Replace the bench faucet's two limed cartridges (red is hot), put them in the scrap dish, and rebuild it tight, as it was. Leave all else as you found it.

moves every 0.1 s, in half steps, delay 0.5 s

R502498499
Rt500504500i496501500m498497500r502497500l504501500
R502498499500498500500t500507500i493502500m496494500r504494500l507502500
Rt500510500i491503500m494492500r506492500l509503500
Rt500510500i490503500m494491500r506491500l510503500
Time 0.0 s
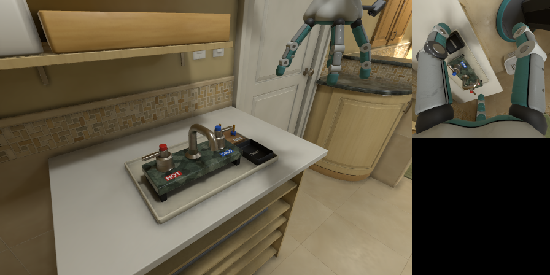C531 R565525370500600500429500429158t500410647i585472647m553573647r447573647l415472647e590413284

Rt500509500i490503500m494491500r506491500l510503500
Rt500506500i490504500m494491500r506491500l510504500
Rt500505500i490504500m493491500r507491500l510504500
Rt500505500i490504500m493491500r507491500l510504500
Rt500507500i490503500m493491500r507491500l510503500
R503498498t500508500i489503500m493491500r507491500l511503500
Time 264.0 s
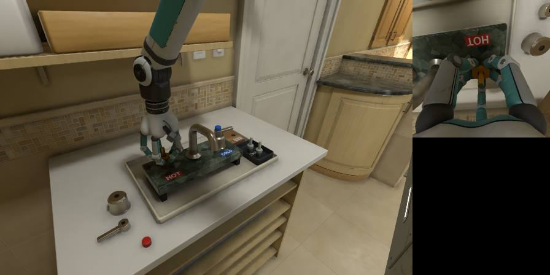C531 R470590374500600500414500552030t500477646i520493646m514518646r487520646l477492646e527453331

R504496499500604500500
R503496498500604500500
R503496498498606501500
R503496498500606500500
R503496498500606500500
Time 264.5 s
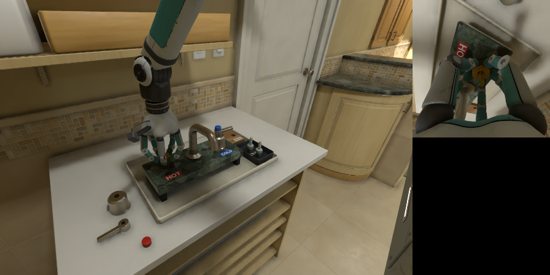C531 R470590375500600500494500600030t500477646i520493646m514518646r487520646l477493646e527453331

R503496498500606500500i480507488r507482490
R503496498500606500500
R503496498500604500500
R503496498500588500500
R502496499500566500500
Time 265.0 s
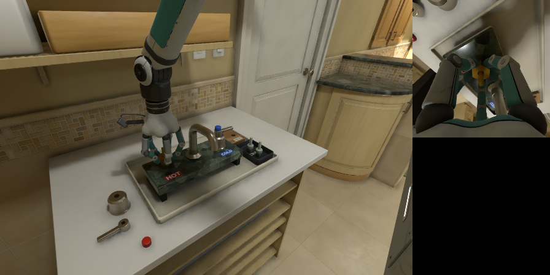C531 R470590375500600500579500562030t500477646i520493646m514518646r487520646l477493646e527454332

R502496499500538500500
hold
Rr506482491l520510488
hold
Rt500510495i481506489m489485490r507485492l519509489
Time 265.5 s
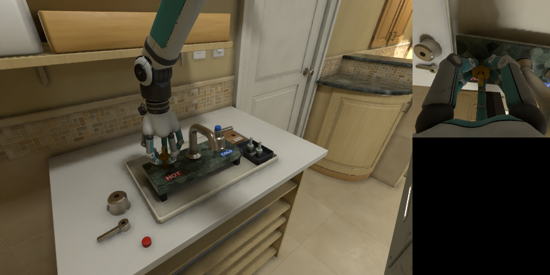C531 R471590375500600500597500475030t500477646i520493646m514518646r487520646l477492646e527454332

Rt500505498i491503496m495493496r503492497l509504496
Rt500499500i500500501m500500501r501500500l501500500
R502496499501498502500i501500500m500501500r500501500l499500500
R502498499501494502500r499500500
R502498499500478500500t500499499i500500499m500500499r499500499l499500499
R502498499498458501500t500498499i501499499m501501499r499501499l498500499
R502498499498434501500t500494500i505498499m504504499r497504499l495499500
R504498499500410500500i507497499m504505499r496504500
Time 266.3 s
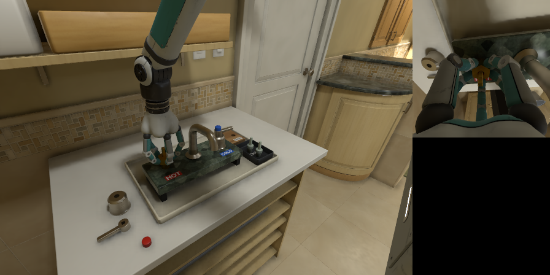C531 R471590375500600500591499459032t500476646i521493647m514518646r486521646l476492646e527454332

R504498499500398500500t500496501i507497500m503505500r497502501
R503498501500394500500i503499501m501503501
R503498501500394500500m500501501
R503498501500394500500
R503498501500394500500
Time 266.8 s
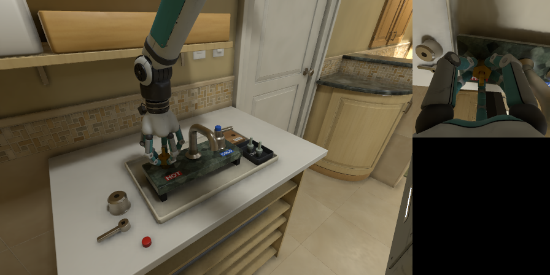C531 R470590374500600499599500487037t500473645i524492646m516521646r485523646l474492646e527454332

R503498501500394500500
R504498499500394500500
R504498499500394500500
R503498501500394500500
R502498499500394500500
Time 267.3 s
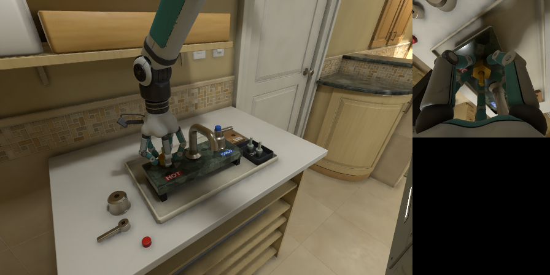C531 R470590374501600500567500574046t500469646i530490647m518525647r482525647l471491646e527454331

R502498499500394500500
R503498501500394500500
R503498501500394500500
R503498501500394500500
R504498499500394500500
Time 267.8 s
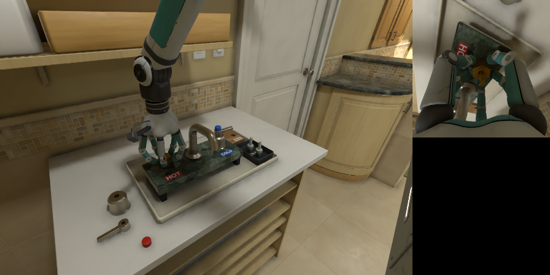C531 R471590374501600501477500597046t500469646i530490647m518525647r482525647l471491646e527454331

R504498499500394500500
R503498501500394500500
R503498501500394500500
R503498501500394500500
R503498498500410500500
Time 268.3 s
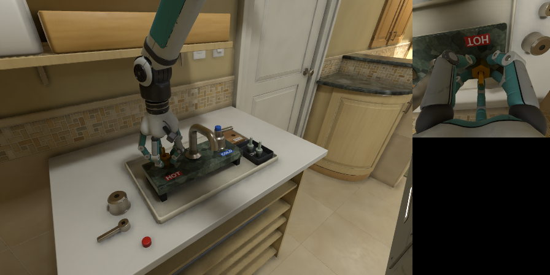C531 R470590374500600501406500535046t500469646i530490647m518525647r482525647l471491646e527453331

R503498498500434500500
R503496501500462500500
R503496501
R503498501
hold
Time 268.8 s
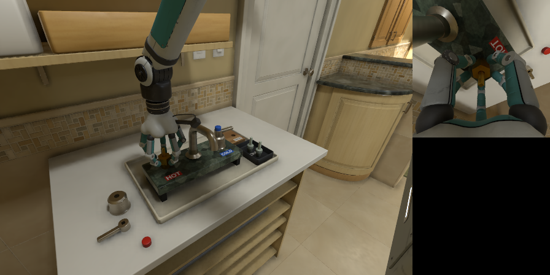C531 R470590375499600500418500442046t500469646i530490647m518525647r482525647l471491646e527453331

hold
Ri499501500r500499500
R503498501500502500500t500503500i495502500m498497500r502496500l504501500
Rt500504500m497496500r503496500
R503498501500504500500t500504500i494502500m497496500r503496500l505501500
R503498501500512500500t500504501i494502500m497496500r503496500l505501500
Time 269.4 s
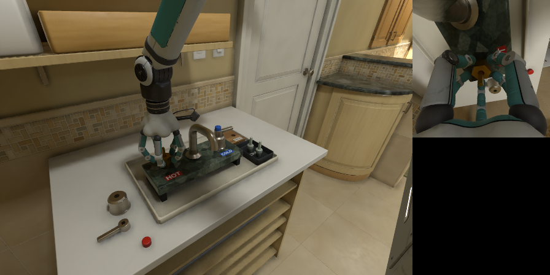C531 R470590374500600500441500419046t500469646i530490647m518525647r482525647l471491646e527453331

R503498501500522500500t500504501i494502500m497496500r503496500l505502500
R502498499500544500500t500505500i499500499m497496500r503496500l500501500
R503498498500566500500t500500499m497496500r500499500
R504498499501586502500t500508496i489504494m494492495r506491495l511502495
R503498501501598502500t500519489i473510484m485480485r515478484l528507484
R503498501500604500500t500529482i462513472m478471472r523467471l540511471
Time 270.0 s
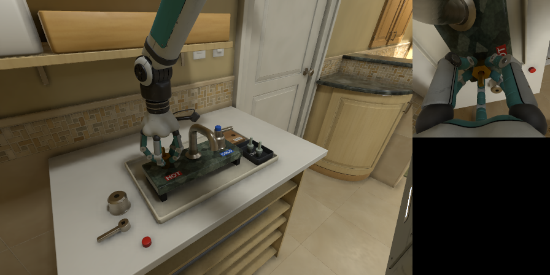C531 R470590375500600500436500424035t500474647i523492647m515521647r485520647l475492647e527453332

R503496501498604501500t500530480i461513469m476469469r523466467l542511467
R503496501498604501500t500529481r523466468
R503496501500602500500i462513470m477470470r522466468
R503494501500586500500l542509468
R503494501500566500500m476470470
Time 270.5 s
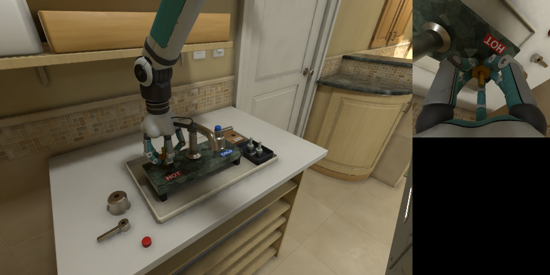C531 R470590374500600501401500484029t500477646i521493646m513517646r487519646l476493647e527453331

R503494501500556500500t500527484i465512474m477472474r520467472l540508472
R504494499501554502500t500522487i470510480m481477480r516472478l534506478
R504494499501554502500t500521489i472510482m482479482r515473480l533505480
R504496499498554501500t500522487i470510480m480477480r516471478l535506477
R504496499498552501500t500525485i467511476m478474476r518468474l538507473
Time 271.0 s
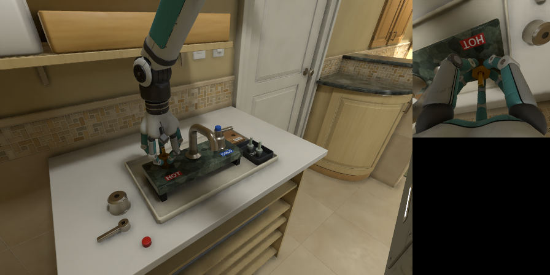C531 R470590374500600500424500565028t500478646i520493646m513517646r488519646l476494646e527454331

R504496499500552500500t500528482i463512472m476472472r520466470l541509469
R504496499500554500500t500529481i462513470m476471470r521465468l542509467
R504494499501554502500
R504494499501554502500m475471470
R504494499500554500500
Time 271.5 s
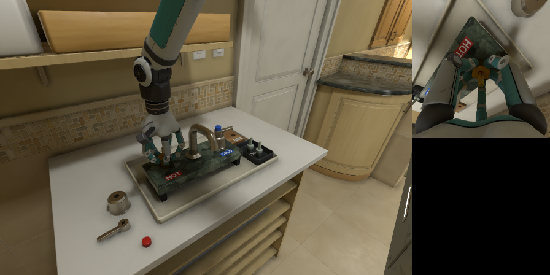C531 R470590375500600500464500593028t500477646i520493646m513517646r488519646l476494646e527454332

R504494499500556500500
R503494498500554500500m473472470r518463468l543506467
R502494499500540500500i464517470m472474470l543504467
R503494501500528500500i465519471m470475471r514460468l541507468
R503494501501522502500
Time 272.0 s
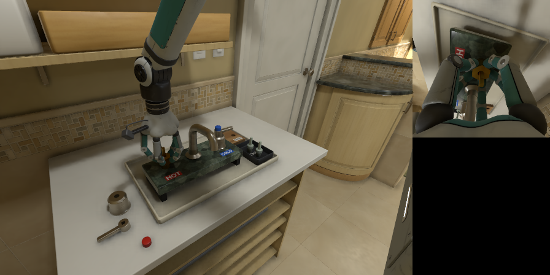C531 R470590375500600500512500599028t500478646i520492646m514516646r489519646l476494646e527454332

R503494501501520502500r513459467
R503494501500520500500i466520471m469476470
R503494501500522500500
R503498501500498500500i467522472m468476470r511458467l540508467
hold
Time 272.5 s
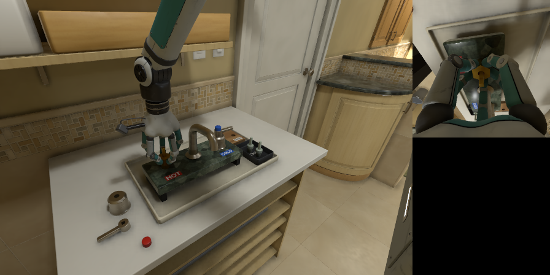C531 R470590375500600500546500589028t500479645i519490646m517514645r492521646l479493645e527454332

hold
hold
Rt501527482i468522473m468476470r511458467l540509468
Rt501524485i471520477m472479475r514461469l535508474
Rt500510495i487508493m488489492r507484492l517504492
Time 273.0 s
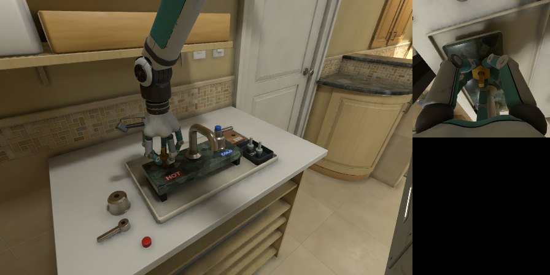C531 R470590375500600500550500586028t500479645i519491646m516515645r491521646l479492645e527454332

Rt500499500i499500500m500499500r500500501l501500500
R504498499500502500500i501500500m500501500r499500500l500499500
Rr499500500l500500499
R503498501500500500500t500500499i500501499m499501499l500500499
Rt500499499i501501499m500502499r498501499l499500499
R504482499t500494500i507500500m502507500r494504500l495498500
R503462498501502502500t500488500i513499500m504512500r490507499l490497500
R492436488t500486501i516498500m506514501r488508500l488497501
R481422475500500500500t500487501i514497501m506512501r490508501l488497501
R456436455500496500500t500490501i511497501m506510501r492508501l489497501
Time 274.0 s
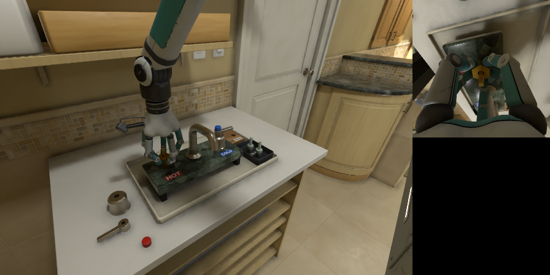C531 R470590375500600500550500586033t500476646i521489646m518516646r491523647l476491646e527454332

R434468438500494500500
R425510435499494498500r497503500
R422542441500494500500
R428564450498494501500
R438574455
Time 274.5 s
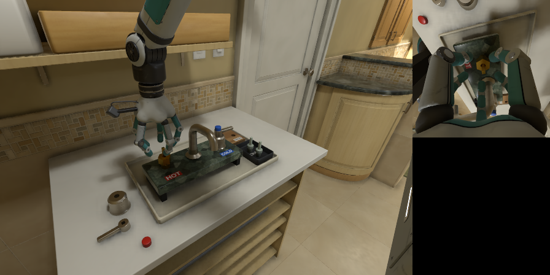C531 R467576371500600500551500586062t500460646i537487646m523531646r478532647l464488647e530447328

R454576464499496503500
R468574473501496502500
R484558484
R496540493
R502518499
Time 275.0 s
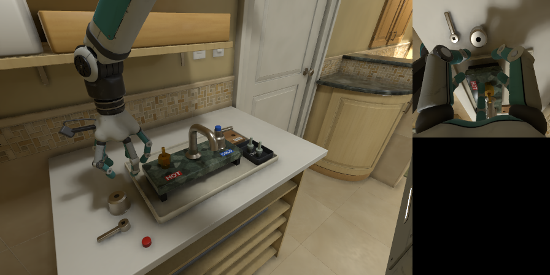C531 R447585356500600500546500589073t500456647i542486647m526536647r474536647l458486647e519455321

hold
R503498501
hold
hold
R504510499t500502500i498501500m499499500r501498500l502501500
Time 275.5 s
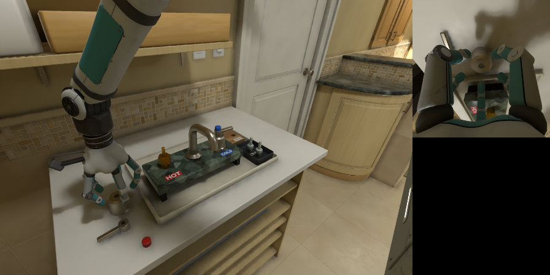C531 R441600350500600500544500590073t500456647i542486647m526536647r474536647l458486647e511470319

R503522498t500505500i495502500m497496500r503496500l505502500
R502528499t500506500r503495500l506502500
R500524500t500506500i495502500m497496500r503495500l506502500
R503518501t500506500i494502500m497496500r503495500l506502500
R503510501t500506500m497496500r503495500l506502500
Rt500505500i494502500m497496500r503496500l506502500
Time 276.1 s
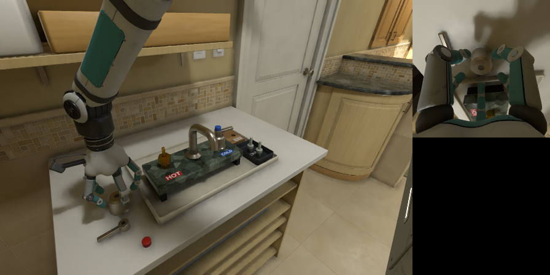C531 R441602350500600500544500590071t500456647i541486647m526536647r475535647l459487647e511471319

Rt500505500i494502500m497496500r503496500l506502500
Rt500505500i494502500m497496500r504496500l506502500
Rt500505500i494502500m497496500r504496500l506502500
Rt500501500i499500499m497496500r502498500l501500499
Rt500503498i494502497m497496498r503496498l506501497
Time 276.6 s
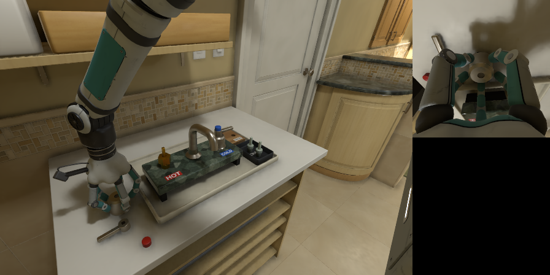C531 R440608350500600500544500590054t500466647i533489647m522529647r479528647l467490647e510476320

Rt500507496i488504494m494492495r506491495l512503494
Rt500512495i483506493m491488493r509486493l518505492
Rt500512495i483506492m491487493
Ri483506493r509487493
R503494501
R504480499l517505493
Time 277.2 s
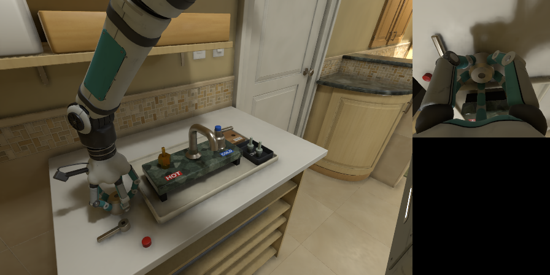C531 R440608350500600500544500590045t500470647i530490647m519525647r482525647l471491647e510476320

R506460501
R508432504
R514412510500498500500
R524402518
R534402525500498500500
R544408533498498501500
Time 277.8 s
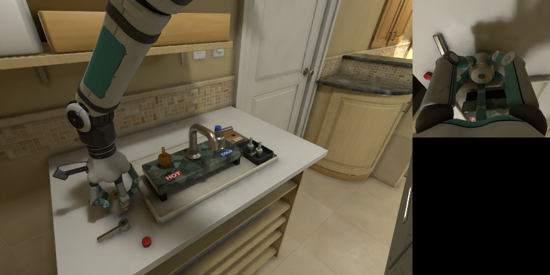C531 R441606350500600500544500590044t500471646i529491647m518525646r483524646l472491647e510475320

R554416538500496500500
R562426545
R567434549499498498500
R573454555499498498500
R575474558
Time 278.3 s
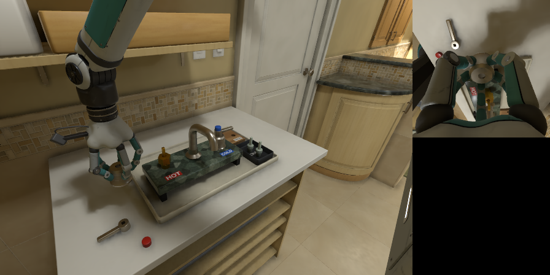C531 R446583355499600500543500590044t500471646i529491647m518525646r483524646l472491647e517458319

R564506549500498500500
R548532535
R527550518
R509550506
R503538501i483505493m492487494r508486493l516506493
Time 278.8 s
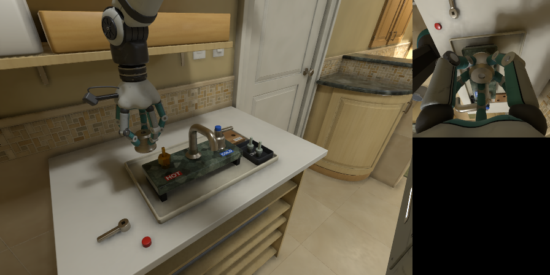C531 R463567368499600500541500591044t500471646i529491647m518525646r483524646l472491647e530443323

R503524498
R503510498
R503502501
hold
hold
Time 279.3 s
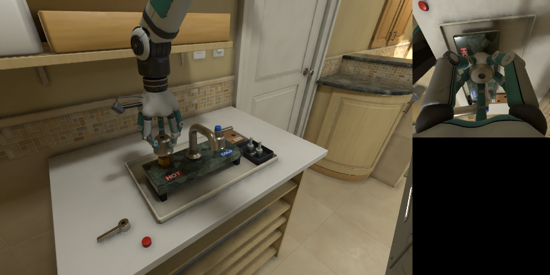C531 R471577374500600500540500592044t500471646i529491647m518525646r483524646l472491647e532445328

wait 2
R502498499
R502502499
R502506499
R503508501
R503508501
R504508499
R504508499
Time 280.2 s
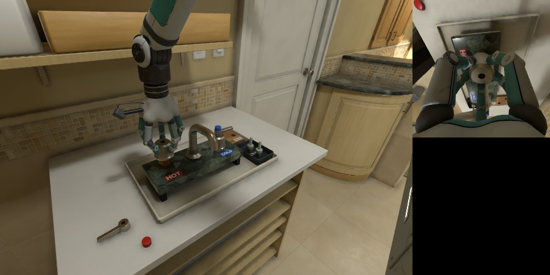C531 R471579374499600500540500592044t500471646i529491647m518525646r483524646l472491647e531447329

R503508501
R503508501
R502508499
R502508499
R503508501
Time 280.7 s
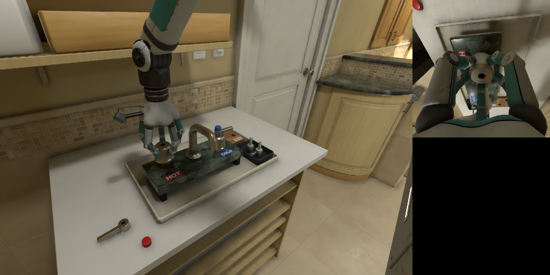C531 R470582374499600500540500592044t500471646i529491647m518525646r483524646l472491647e530449330

R503508501
R504510499
R504508499
R503508501
R503508501
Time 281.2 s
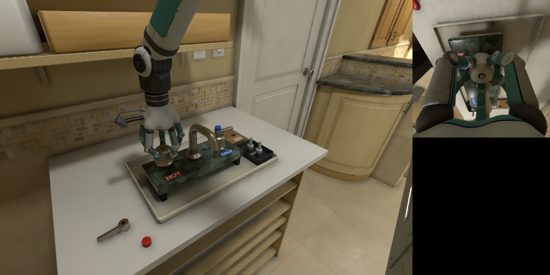C531 R470585374499600500540500592044t500471646i529491647m518525646r483524646l472491647e529450330

R502508499
R502508499
R503508501
R504510499
R504506499
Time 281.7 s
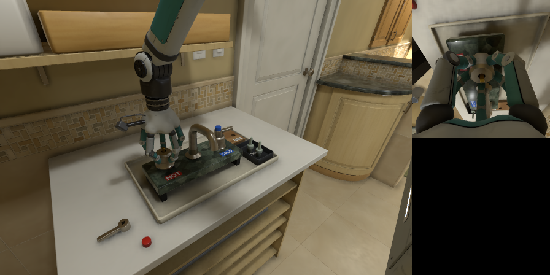C531 R470588374499600500540500592044t500471646i529491647m518525646r483524646l472491647e528452331

hold
hold
R504502499499498498500t500508497i488505495m494490496r506489495l513504495
R504498499t500503499i496502499m498497499r502496499l504501499
R504498499500498500500t500499500i501500500m500501500r500501500l499500500
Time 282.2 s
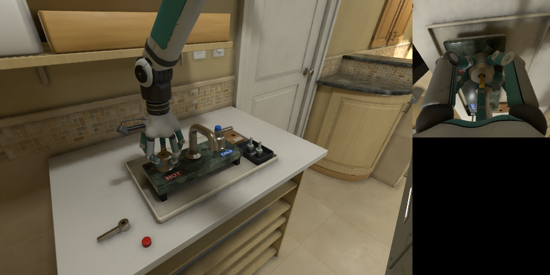C531 R470590374499600500540500592044t500471646i529490647m518525646r483524646l472491647e527454332

hold
Rt500499500m501500500r500501500
R502496499i501500500m501500500r499500500l499500500
R502484499t500497500i503499500m502502500r498502500l497499500
R501468497500502500500t500494500i506498500m504505500r496504500l493498500
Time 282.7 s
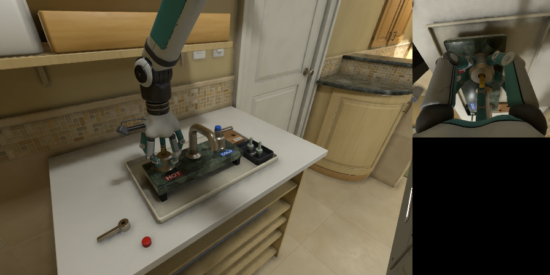C531 R470590374500600500539500592044t500471646i529491647m518525646r482524646l472491647e527454332

R496444483m503505500l495498500
R487434463502500499500i503499500m501503500r498503500
R472446437502498496500m499500500
R462472417502496496500m499499500
R454504410502496496500
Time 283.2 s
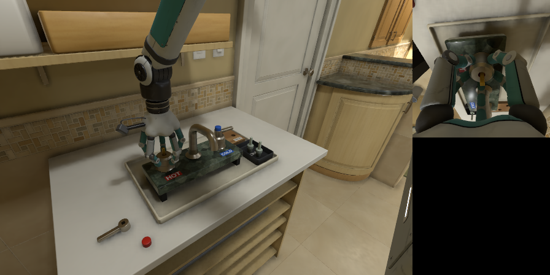C531 R470588374500600500539500592050t500468647i532490647m520527647r481527647l469490647e527453331

R454528413502496496500
R457550418502496496500
R462560425502494496500
R468570430502496496500
R470574438502496496500
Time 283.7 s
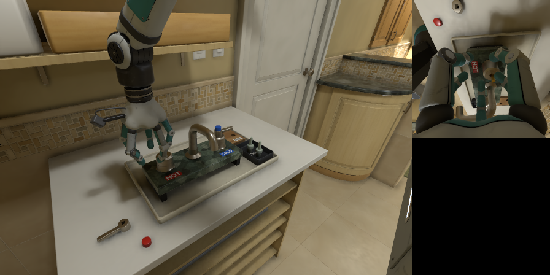C531 R463577360502600502538498593058t500463647i536488647m522530647r478530647l464489647e528445322

R479574454
R487568470502498499500
R496550486
R501532494
R503514501
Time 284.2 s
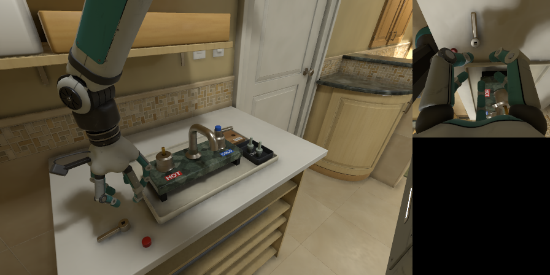C531 R452593339507600505534493594058t500463647i536488647m522530647r478530647l464489647e516455313

hold
hold
hold
hold
R502506499t500504500i496501500m498497500r502497500l505501500
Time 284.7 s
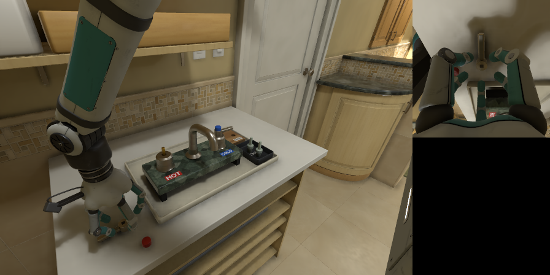C531 R450607333508600506533492594058t500463647i536488647m522530647r478530647l464489647e509467310

R502516499t500505500i494502500m497496500r503495500l506502500
R503520501t500505500m497496500l506502500
R501518502t500505500i494502500m497496500r503495500l506502500
R504514502t500505500i494502500m497496500r503495500l506502500
R504508499t500505500i494502500m497496500r504496500l506502500
R503502501t500505500i494502499m497496500r504496500l506502499
Rt500505500i494502499m497496500r504495500l507502499
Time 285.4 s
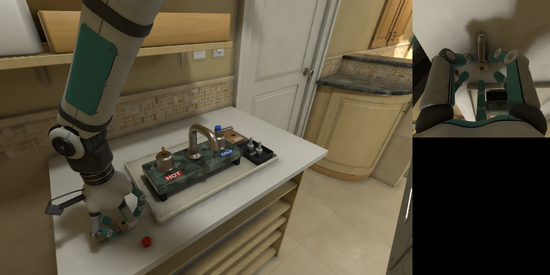C531 R449609333508600506533492594053t500466647i533489647m520528647r479528647l467489647e508469310

Rt500505500i494502500m497496500r503495500l506502500
Rt500505500i495502500m497496500r503495500l505502500
Rt500501500i499500500m497495500r504495500l505502500
Rt500499500m497495500r504495500l506502500
Ri501499499m497495500r501499499l501500500
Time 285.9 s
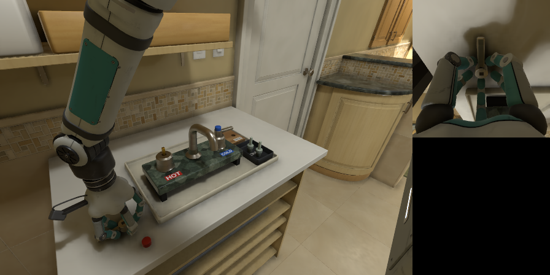C531 R449613334508600506533492594038t500473647i525492647m516523647r484522647l476492647e507472311

Rm496495499
Rt500507497i491503496m495494496r506491495l509503495
Rt500512494i483505492m491488491r510485491l517506490
Rt500512494r510486491l517506490
Rl516507491
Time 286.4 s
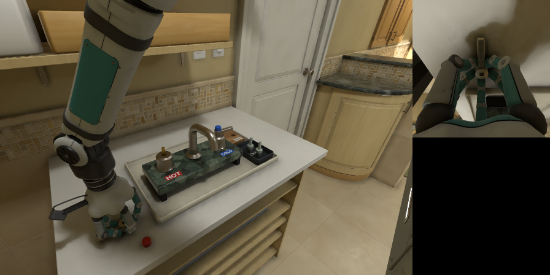C531 R449613334508600506533492594027t500477647i522494647m512517647r488517648l482494648e507472311

Rt500509496r509489493
hold
R503494501i485503493
R503476501
R505454504498500501500
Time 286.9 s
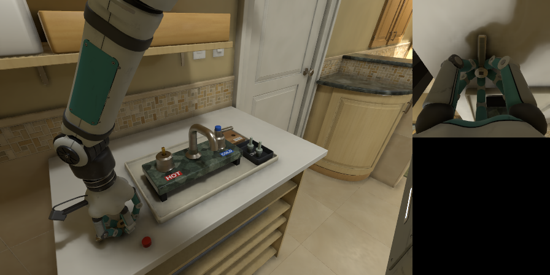C531 R449613334508600506533492594020t500479646i520495646m510513646r491513646l485494647e507472311

R513428515
R520408530498500504500t500510495i484503491m490489492r509487491l516508490
R526400543t500511495i482504490m489488491r510485490l518509489
R531402554498500504500t500512493i480505488m488486489r511484488l520509486
R534408561497500502500t500513493i479505488m488485488r512483487l521510486
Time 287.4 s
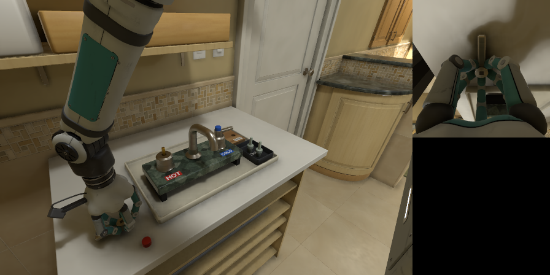C531 R449610334508600506533492594020t500480646i520495646m511513646r491513646l485494647e508471310

R536414568495500503500
R538424575496500505500
R541434583498500504500
R546454587498500504500
R547478584
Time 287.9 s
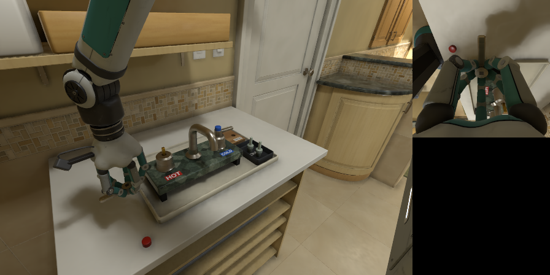C531 R455586344504600504533495594019t500480646i519495646m510513646r491513646l485494647e518453314

R541508569498502501500
R532526548
R519530525500500500500
R508524509m488486489l520510486
R503512501
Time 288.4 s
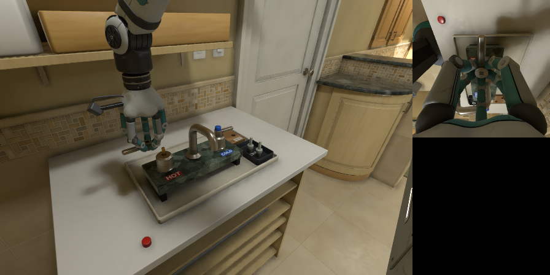C531 R465570365500600500533499595019t500480646i519495646m510513646r491513646l485495647e530442321

hold
hold
hold
hold
R503500501501498502500
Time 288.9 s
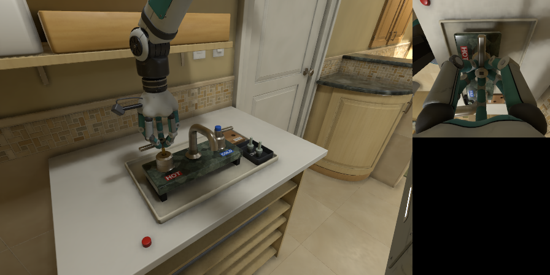C531 R470576374500600500533500594019t500480646i519495646m510513646r491513646l485495647e531445328

R506500501501494502500
R507502503t500512494i478504487
R504504502498498501500
R503508501
R503508501
R503508501
R502508499m488487490l520511486
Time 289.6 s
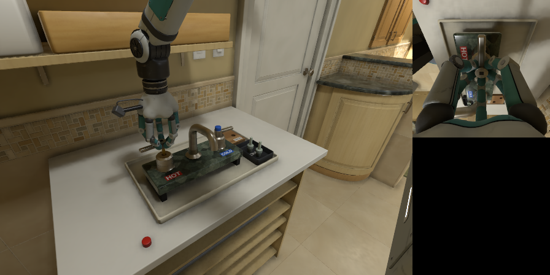C531 R471577374500600500531500595019t500480646i519495646m510513646r491513646l485495647e531446328

R503510498
R503508498
R502508499
R502508499
R502510499
